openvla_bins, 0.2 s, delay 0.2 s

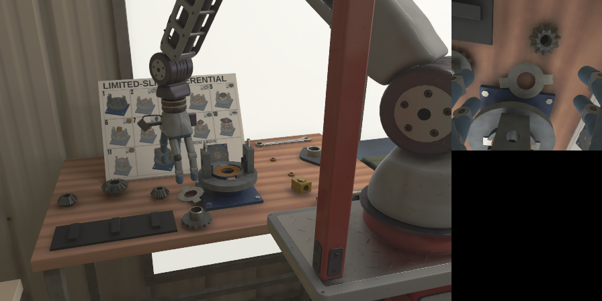R -120 41 994, 2 93 37, -41 -33 85, 115, tips 19 -66 147, 18 65 147, -18 65 147, -18 -65 147. Base. Camera 496, -2 -93 -37

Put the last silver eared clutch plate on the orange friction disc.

128 132 130 128 128 128 232 128 128 128 128 128 128 128 128 128 128 128 128 128 128 128
